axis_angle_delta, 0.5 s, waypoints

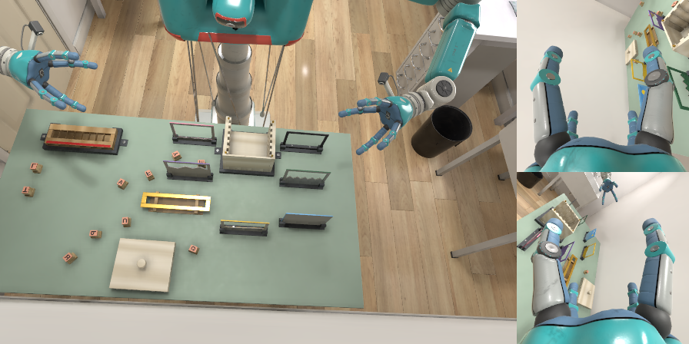R 402 -346 340, 22 96 -18, 95 -17 28, 126, tips 0 -73 123, 72 0 123, 0 72 123, -72 0 123. L 478 297 313, 43 -90 -10, -83 -35 -44, 126, tips 0 73 123, 73 0 123, 0 -73 123, -73 0 123. Base. Camera 860 -5 957, -38 8 -92, 2 100 8

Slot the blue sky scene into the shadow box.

right position: 0.0 0.1 0.0; rotation: -0.29 -0.95 0.10 0.1
left position: -0.1 0.1 0.0; rotation: -0.48 -0.87 0.08 0.1
base: 5.6 0.1 -4.1
